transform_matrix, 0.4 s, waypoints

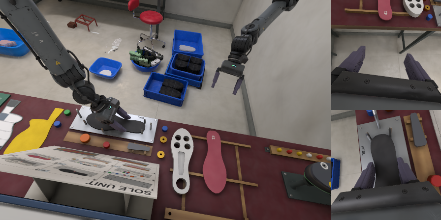R 175 -421 30, 41 46 -79, 76 -65 2, 54. L 268 51 112, 43 -54 -72, -78 -62 0, 94. Base. Camera 539 -516 646, -45 38 -81, 53 84 10
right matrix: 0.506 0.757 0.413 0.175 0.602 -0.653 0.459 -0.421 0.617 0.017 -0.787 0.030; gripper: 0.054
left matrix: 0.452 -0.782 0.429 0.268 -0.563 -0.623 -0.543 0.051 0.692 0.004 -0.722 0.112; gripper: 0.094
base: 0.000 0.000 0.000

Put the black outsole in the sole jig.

right matrix: 0.505 0.758 0.413 0.173 0.603 -0.653 0.459 -0.422 0.617 0.018 -0.786 0.030; gripper: 0.043
